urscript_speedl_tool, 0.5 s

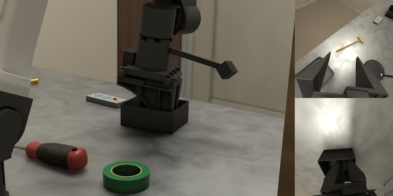R 42 276 809, -10 99 3, -30 0 -95, 13. L -417 173 1182, 76 65 6, -2 12 -99, 75. Camera 291, 0 28 96, 100 -2 0

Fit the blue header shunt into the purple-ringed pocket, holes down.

speedl(in_tool([0.000, 0.000, 0.000, 0.00, 0.00, 0.00]), a=5) # right
rq_move(244) # right
speedl(in_tool([0.000, 0.000, 0.000, 0.00, 0.00, 0.00]), a=5) # left
rq_move(0) # left
